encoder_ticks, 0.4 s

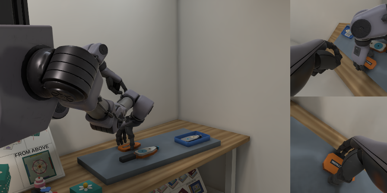R joints 51 -17 42 22 -75 -56, 651 5 47, -4 2 -100, 40 92 0, 73, tips 15 3 125, 24 90 126, 5 91 125, -15 90 122, -37 89 109. L joints 55 -20 75 0 -99 -33, 664 69 262, 5 13 -99, -73 69 5, 0, tips 33 -78 94, 26 -110 121, 5 -40 64, -11 -38 59, -27 -36 54. Torso joints 517. Base. Camera -488 -660 543, 88 43 -21, 44 -90 -3
2633,1855,2530,2294,1191,1412,73,15,3,125,24,90,126,5,91,125,-15,90,122,-37,89,109,2668,1819,2905,2045,927,1673,0,33,-78,94,26,-110,121,5,-40,64,-11,-38,59,-27,-36,54,517,0,0,2048

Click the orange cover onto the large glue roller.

2633,1856,2518,2293,1203,1408,38,15,18,125,23,75,126,5,73,125,-13,72,122,-33,72,110,2668,1819,2905,2045,926,1674,0,33,-78,95,26,-110,121,5,-41,64,-11,-38,59,-27,-36,54,517,0,0,2048
